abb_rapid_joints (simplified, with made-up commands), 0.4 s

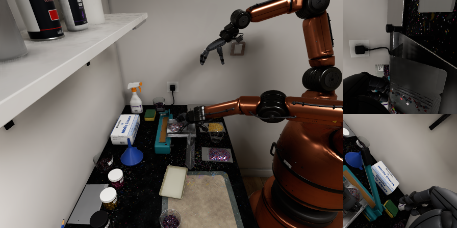R joints -8 10 -7 96 -26 39 10, 521 -238 414, 0 0 -100, 100 0 0, 81, tips 13 -10 103, 18 89 104, 3 90 105, -11 90 102. L joints -18 92 1 36 36 19 -121, 684 -178 74, 61 -3 -79, -1 100 -4, 81, tips 11 12 103, 17 -89 104, 3 -89 105, -11 -90 102. Torso joints 162. Camera 662 703 717, 6 -84 -54, -100 -5 -3
T_ROB_R: MoveAbsJ [-8.0,9.9,-6.8,96.3,-25.9,38.6,10.3], v10, fine, tool0;
T_ROB_R: g_MoveTo 80.6;
T_ROB_R: Set_thumb [12.5,-10.3,103.3];
T_ROB_R: Set_index [17.8,89.0,104.3];
T_ROB_R: Set_middle [3.3,89.6,105.3];
T_ROB_R: Set_ring [-10.6,89.9,102.2];
T_ROB_L: MoveAbsJ [-18.0,91.7,1.2,35.9,35.8,19.2,-120.6], v10, fine, tool0;
T_ROB_L: g_MoveTo 80.6;
T_ROB_L: Set_thumb [10.7,11.6,102.7];
T_ROB_L: Set_index [16.7,-89.3,103.9];
T_ROB_L: Set_middle [3.4,-89.4,105.3];
T_ROB_L: Set_ring [-10.7,-89.7,101.9];
Set_torso [162.0];

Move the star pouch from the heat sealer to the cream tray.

T_ROB_R: MoveAbsJ [-8.0,10.0,-6.8,96.1,-25.9,38.6,10.2], v10, fine, tool0;
T_ROB_L: MoveAbsJ [-17.9,91.7,1.1,35.9,35.7,19.5,-120.4], v10, fine, tool0;
T_ROB_L: g_MoveTo 59.9;
T_ROB_L: Set_thumb [12.7,-1.4,104.7];
T_ROB_L: Set_index [17.9,-74.4,105.0];
T_ROB_L: Set_middle [3.4,-73.3,105.4];
T_ROB_L: Set_ring [-10.7,-72.5,102.1];
